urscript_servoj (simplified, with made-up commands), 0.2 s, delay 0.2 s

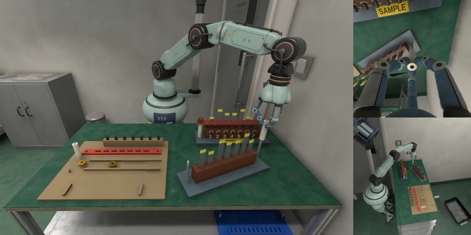R joints -38 49 48 -3 79 -13, 519 408 193, 0 0 -100, 62 78 0, 13, tips 0 -15 146, 13 7 146, -13 7 146. Torso joints 313. Base. Camera 1039 66 493, -88 1 -47, 1 100 0
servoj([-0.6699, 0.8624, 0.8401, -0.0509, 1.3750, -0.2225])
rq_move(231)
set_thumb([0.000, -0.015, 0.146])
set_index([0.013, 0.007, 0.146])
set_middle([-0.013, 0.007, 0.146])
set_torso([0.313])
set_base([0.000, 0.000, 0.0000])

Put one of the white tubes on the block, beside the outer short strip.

servoj([-0.6691, 0.8676, 0.8654, -0.0512, 1.3445, -0.2216])
rq_move(255)
set_thumb([0.000, -0.003, 0.140])
set_index([-0.001, -0.002, 0.137])
set_middle([0.002, -0.002, 0.136])
